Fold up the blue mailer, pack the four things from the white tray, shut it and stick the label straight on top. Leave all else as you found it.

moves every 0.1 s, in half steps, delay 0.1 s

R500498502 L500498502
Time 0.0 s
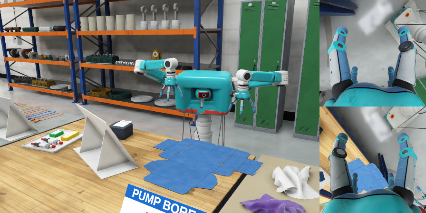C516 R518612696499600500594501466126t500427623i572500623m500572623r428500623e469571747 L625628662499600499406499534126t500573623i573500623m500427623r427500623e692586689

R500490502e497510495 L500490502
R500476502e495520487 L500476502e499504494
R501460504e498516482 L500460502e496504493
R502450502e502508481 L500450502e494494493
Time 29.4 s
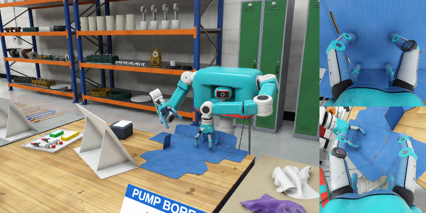C516 R518643665543559432467581549126t500427623i572500623m500573623r428500623e514661748 L564665622500600500401500485098t500555623i556500623m500444623r444500623e633605601

R562522532493510493500 Li500500501
R564518495494508493500e582530504
R550512467497504496500e559520471 Lm500501500
R528504456
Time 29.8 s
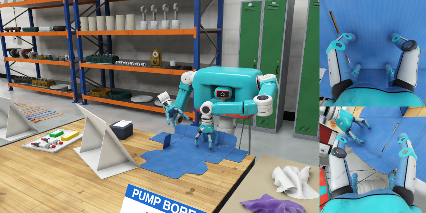C516 R531647670541553426474585547126t500427623i572500623m500573623r428500623e530668758 L564665622500600500401500485098t500555623i556500623m500444623r444500623e633605601

R501492457 Lr495500500
R486484460
R486482460 Li499500500
R490482459
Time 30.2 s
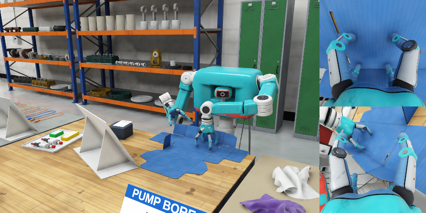C516 R531645661541553426474585547126t500427623i572500623m500574623r428500623e531668749 L564665622500600500401500485097t500555623i556500623m500444623r444500623e633605601

R500482459m500498501
R508484460
R516488460
R525490462500498500500m500496502
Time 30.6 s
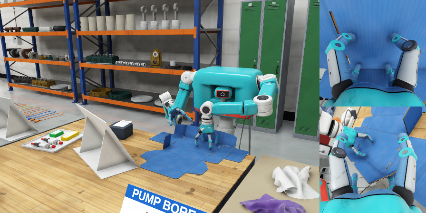C516 R532642652541553426474585547126t500427623i572500623m500575622r428500623e527666740 L564665622500600500401500485098t500555623i556500623m500444623r444500623e634605601

R534494468500492500500m500495502
R540498475498488498500
R544502485498486500500m500495502 Lr495500501
R547508492500484500500 Lm500500501
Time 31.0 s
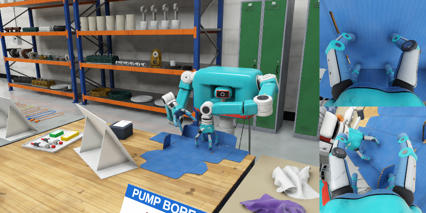C516 R539642646546553429472585545126t500427623i572500623m500574623r428500623e529665734 L564665622500600500401500485098t500556623i556500623m500444623r444500623e634605601

R545510501500486500500m500496502 Li499500501
R540512508500488498500
R535512513500488498500 Lr496500500
R528510515500490500500
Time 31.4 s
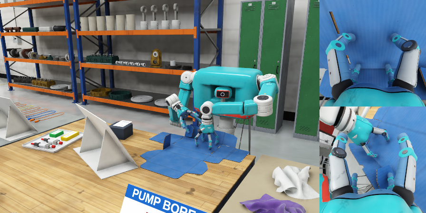C516 R549644647553553434467585542126t500428623i572500623m500571624r428500623e532666734 L564665622500600501401500485097t500555623i556500623m500445624r444500624e634605601

R516506509500494500500m500499500
Rm500500499
R500498500m500501499 Lm500500499r496500499
Rm500502499 Li499500501
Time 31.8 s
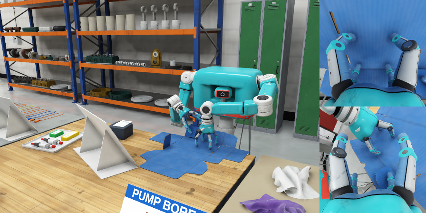C516 R552646648555553436465585540126t500428623i572500623m500569624r428500623e533666735 L564665622500600500401500485097t500555623i556500623m500445624r444500624e633605601

Rm500503499
Rm500503499
Rm500503499
Rm500503499
R498500500m500504499
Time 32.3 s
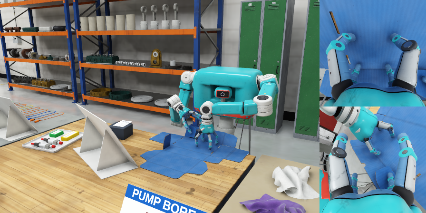C516 R552646648556553436465585540126t500428623i572500623m500571624r428500623e533666735 L564665622500600500401500485097t500555623i556500623m500445623r444500623e633605601

hold
Rm500503499 Lr496500501
hold
hold
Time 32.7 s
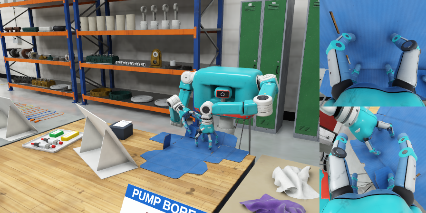C516 R552646648556553436465585540126t500428623i572500623m500573623r428500623e533666735 L564665622500600500401500485097t500555623i556500623m500445623r444500623e633605601

R486484493503500504500
R471470490505500505500m500501499
R459460500 Li499500501r496500500
R457456517502500500500
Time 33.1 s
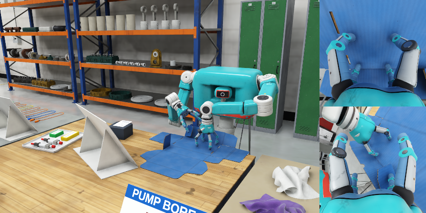C516 R548642647554556437463583542126t500428623i572500623m500574623r428500623e529664732 L564665622500600500401500485097t500555623i556500623m500445623r444500623e634605601

R464450534m500499500
R474448544m500499501
R491446545m500499501
R503452534501498504500e453476499
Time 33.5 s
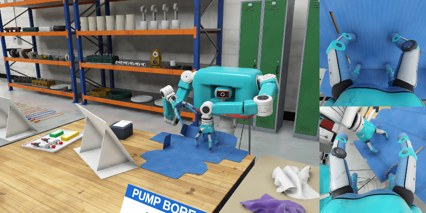C516 R540631655554556437464583542126t500428623i572500623m500574623r428500623e522661730 L564665622500600500401500485097t500555623i556500623m500445623r444500623e634605601

R501484494505488524500e440460484
R493516455509476543500e430442467
R489530437510470551500e432430457 Lr496500500
R487534437512466551500e447428450 L504508497500500502500t500504500i503500501m500496501r492500500
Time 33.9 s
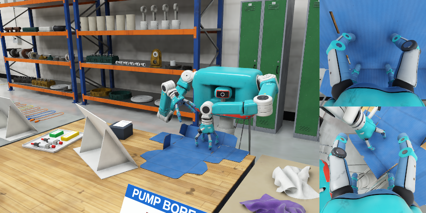C516 R539631650545573448437567539126t500428623i572500623m500573623r427500623e506648723 L564665622500600500401500485097t500555623i556500623m500445623r444500623e633605601

R489534437514464548500e454420444 L498478480503504516500t500513500i513500501m500487501r482500499
R491536438516464546500e464420442 L497444458506510529500t500514501i521500499m500483501r476500497
R495544448517462543500e475422446 L519432443508512537500i515500498m500487499r488500499
R497554464519460541500e492438451 L546444437506514538500t500506499i506500499r499500500
